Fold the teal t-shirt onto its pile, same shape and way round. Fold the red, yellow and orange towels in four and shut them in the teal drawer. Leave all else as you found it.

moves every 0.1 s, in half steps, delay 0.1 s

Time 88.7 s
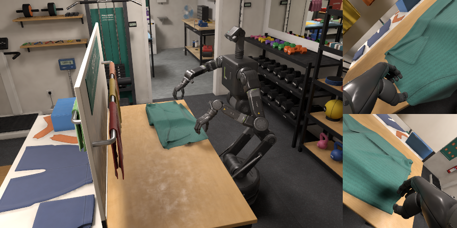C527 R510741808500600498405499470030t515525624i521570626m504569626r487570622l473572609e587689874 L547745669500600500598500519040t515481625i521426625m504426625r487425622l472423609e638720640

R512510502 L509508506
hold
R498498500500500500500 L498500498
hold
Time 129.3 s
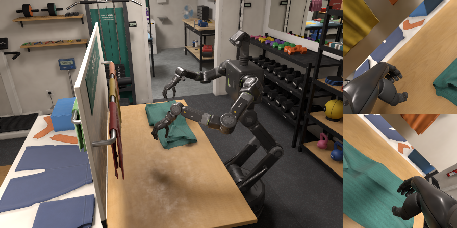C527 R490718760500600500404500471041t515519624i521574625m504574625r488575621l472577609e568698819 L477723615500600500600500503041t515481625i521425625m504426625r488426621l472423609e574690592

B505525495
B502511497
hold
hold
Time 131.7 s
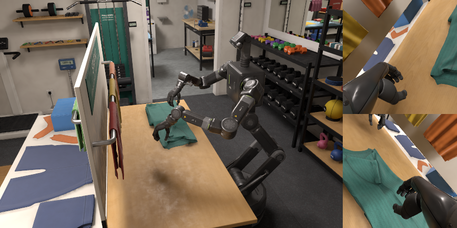C527 R501720728500600500420500439030t515525624i521569626m504569625r488570621l472572609e563703801 L479725615496600494596502471030t515476624i521431625m504430625r488430621l472428609e574691580

R530508431500472500500 L510510519496524502500
R530508429500470502500 L510510521496524504500
R530508429500470500500 L510510521496524504500
R530510431500472500500 L508512521496524504500
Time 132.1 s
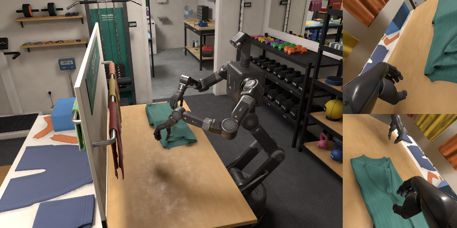C527 R507722713500600500435500424030t515524624i521569626m504570625r488570621l472572609e559706794 L481728619493599492590503455030t515476624i521431625m504430625r488430621l472428609e575692580

R530512429500470500500 L507514523496526504500
R530514429498470500500 L507514523496526502500
R530514429498470500500 L505514523496524502500
R530514429500470500500 L503514523496524504500
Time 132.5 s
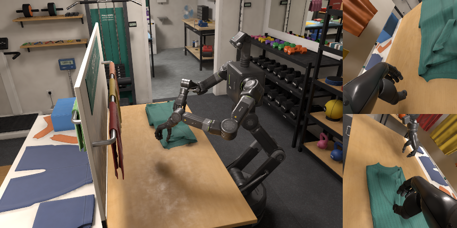C527 R513725698500600500453500412030t515524624i521569626m504570625r488570621l472572609e555709785 L482731624490599490580502439030t515476624i521431625m504430625r488430621l472428609e575693580

R530514431500472500500 L503514523495524505500
R530514433498472500500 L503514523495524505500
R528516435498472500500 L503516523497522506500
R528520437500474500500 L503518523497522506500
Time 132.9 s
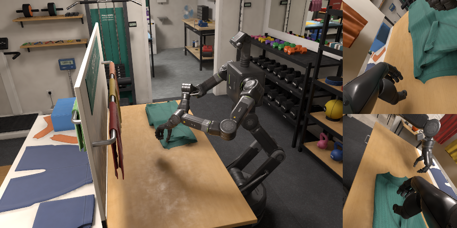C527 R519729683500600500473500404030t515524624i521569626m504570625r488570621l472572609e551711774 L482735628484598489568503426030t515476624i521431625m504430625r488430621l472428609e574694582

R527526439500476500500 L501518522497522506500
R527530441498476502500 L501520522497522506500
R525530444498476502500 L501520522497520506500
R524530448500478500500 L501520522497518508500
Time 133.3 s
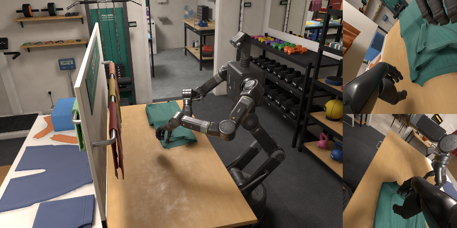C527 R525735670500600500491500400030t515524624i521569626m504570625r488570621l472572609e549713764 L481739632478597490555504417030t515476624i521431625m504430625r488430621l472428609e573696584

R522530452500480500500 L502518520497516506500
R519530456498482500500 L502518518497516506500
R519528458498482500500 L500516518499516506500
R519528462500484500500 L500516518500514504500
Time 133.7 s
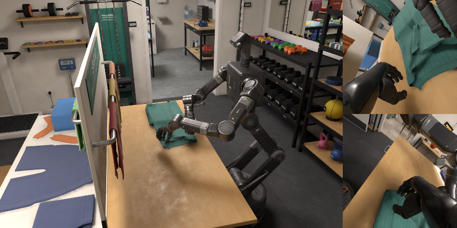C527 R529741660500600500505500400030t515524624i521569626m504570625r488570621l472572609e549714755 L481744636473596491544504410030t515476624i521431625m504430625r488430621l472428609e573698586

R516524466500486502500 L500514516498512504500
R513520473498488502500 L500512514498510504500
R510510485 L501506508
R504504496500498500500 L502500504500502500500
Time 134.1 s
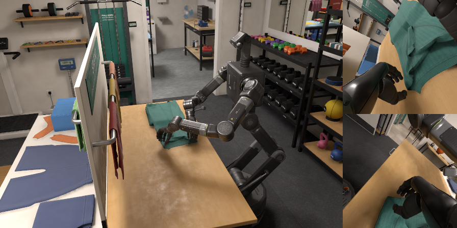C527 R532747653500600500515500401030t515524624i521569626m504570625r488570621l472572609e549715748 L481747639470595493536504407030t515476624i521431625m504430625r488430621l472428609e572700588

hold
hold
L502498502
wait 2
L502498504
R502498504
L502498504
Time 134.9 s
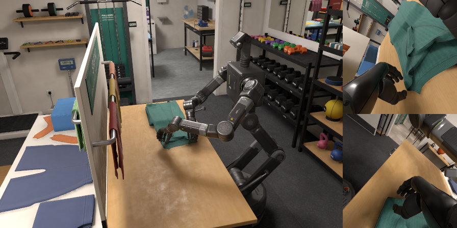C527 R532747652500600500516500401030t515524624i521569626m504570625r488570621l472572609e549715748 L481747639470595493536505407030t515476624i521431625m504430625r488430621l472428609e572700589

hold
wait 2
E494506
E479521
E466534
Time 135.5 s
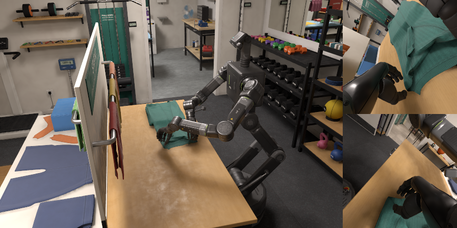C527 R532747653500600500516500401030t515524624i521569626m504570625r488570621l472572609e549715748 L481747640470595493536505407030t515476624i521431625m504430625r488430621l472428609e572700589

E468532
hold
hold
hold
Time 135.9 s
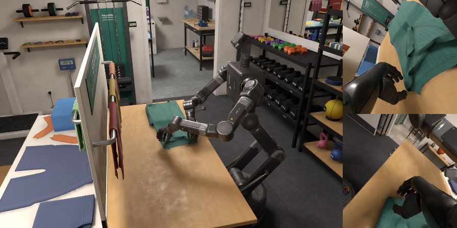C527 R532747653500600500516500401030t515524624i521569626m504570625r488570621l472572609e549715748 L481747640470595493536505407030t515476624i521431625m504430625r488430621l472428609e572700589

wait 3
L502498502
R502504502 L502504502
R502510504 L502510502
R502518506502500500500 L502516504502500502500
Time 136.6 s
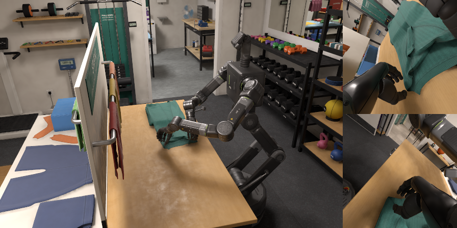C527 R532747653500600500516500401030t515524624i521569626m504570625r488570621l472572609e549715748 L481748640470595493536505407030t515476624i521431625m504430625r488430621l472428609e572700589

R500520506504500500500 L502518504
R500522506 L502520504502500502500
R502522506502500500500 L502522504
R502520506 L502520504502500500500
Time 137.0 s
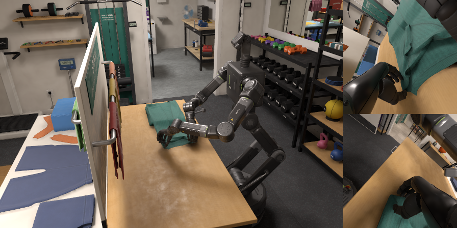C527 R532752653500600502516502401030t515524624i521569626m504570625r488570621l472572609e550716748 L481752640469595494536506407030t515476624i521431625m504430625r488430621l472428609e573702590

R502514504502500502500 L502514504502500500500
R502508504
hold
L502504500500500500500
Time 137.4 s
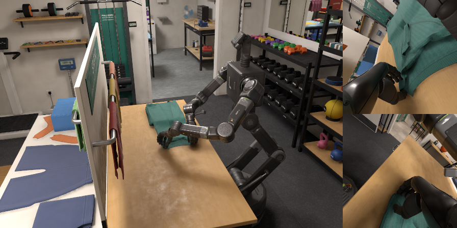C527 R532755654499600503516503401030t514525624i521569626m504570625r488570621l472572609e551717748 L481755641469595496536508407030t515476624i521432625m504430625r488430621l472428609e573704591

hold
Rt501499501
R500502504t501505500i500494500m500496500r500496500l500495500 L502502502t500495500i500504500m500504500r500504500l500505500
R500502506 L500502504
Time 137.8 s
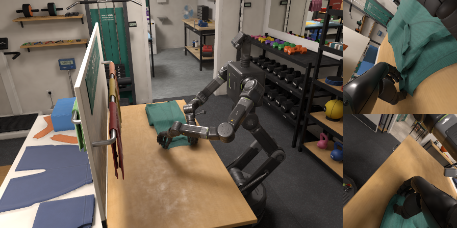C527 R532755654499600503516504401030t514525624i521569626m504570625r488570621l472572609e551717748 L481755641468595496536508407030t515476624i521432625m504430625r488430621l472428609e573704591

R500504508t501505500i500494500m500495500r500495500l501495500 L498502508m500504500r500504500l500505500
R500504508t501505500i500494500m500495500r500496500l501494500 Lt500496500i500504500m500505500r500504500l500505500
R500504508i500494500m500495500r500496500 L500502506t500496500i500504500r500504500l500505500
R500504510t501504500i500494500m500495500r500495500l500495500 L500502506t500496500m500505500r500504500l500505500
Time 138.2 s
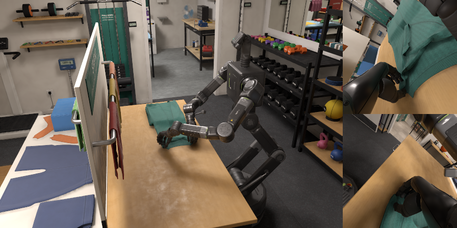C527 R532755655499600503516504401019t515529624i521561626m504564625r488564621l473565609e551717749 L480755642468595496536508407019t515470624i521436625m504436625r488436621l472435609e573704591

R500504510t500505500i500493500m500495500r500496500l500495500 L498504508t500495500i500504500m500505500r500504500l500505500
R500504510i500493499m500495500r500495500l500495500 Lt500495500i500504500m500505500r500504500l500505500
R500504510t501505500i500492499m500495500r500495500l500495500 L500502506t500495500m500505500r500504500l500505500
R500504510t501505500i500492499m500495500r500495500l500495500 L500504506t500494500i500503501m500505500r500504500l500505500
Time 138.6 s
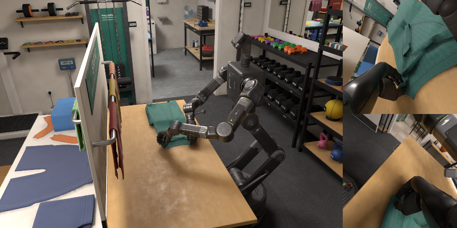C527 R532755656499600503516503401008t514534624i521554626m504558625r488558621l473559609e551717750 L480755643468595496536508407010t515466625i521441625m504442625r488441621l472441609e572704592

R500504508t501505500m500495500r500495500l500495500 L498504506t500493499i500504500m500505500r500504500l501505500
Rt501506500i500495499m500494500r500495500l500495500 Lt501492499i501504500m500505500r500504500l501505500
Rt501503499i500498499m500494499r500495500l500494500 Lt501496499i501505500m500506500r500505500l500505500
Rt501502499m500493499r500495500 Li500503500m500506499r500505500l500505500
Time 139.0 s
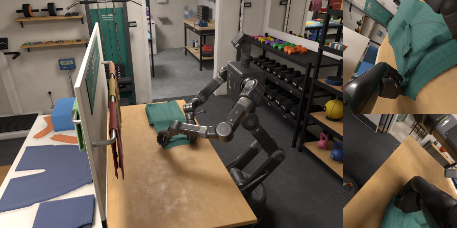C527 R532754657499600503516503401002t514535625i521551626m504553626r488553622l472553609e551717751 L479755644468595496536508407004t514464626i521445625m504447626r488445621l473447609e571704593

Rt501512497i499493498m500496498r500495500 Lt501495499i500501500m500504499r500505500l500503500
Rt504529489i498484494m501493496 Lt503478493i499508497m500505497r500505500
Rt506543478i497476489m501490493 Lt505462483i499517492m501508495
Rt507546473i498473486m501487492 Lt508453472i498523488m501512492
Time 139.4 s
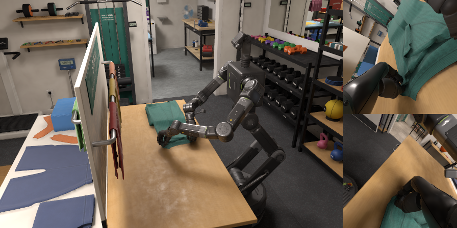C527 R531754657499600503516503401000t514537625i520551626m504552626r488548622l472549609e551717751 L479754644468595496536508407000t514462625i521447626m504449626r487452622l472451609e571704593

Lm501514492
Ri497474486 Li493520489
L502506500i496522489
Rt507545473i497472485m500485492
hold
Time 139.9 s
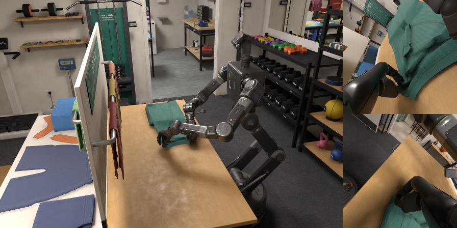C527 R531754657499600503516503401000t515538625i522552626m505553626r488547622l472549609e551717751 L479754644468595496536508407000t516461625i522448625m509447627r488453622l472451609e571704593

Li497522488
Rt507545473
R500504504 L502504500
R498494504 L500496502t506455473
R498484506 L500484502e496488492
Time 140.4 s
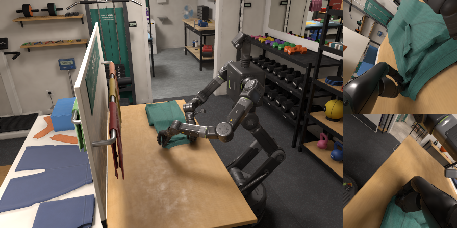C527 R532754657499600503516503401000t514539625i521552626m502552626r488547622l472549609e551717751 L480754644468595496536508407000t515461625i522448625m509447627r488453622l472451609e571704593

R498474508 L500472506
R500466508 L500464508
R502460510 L500460510
R500458512 L498456512
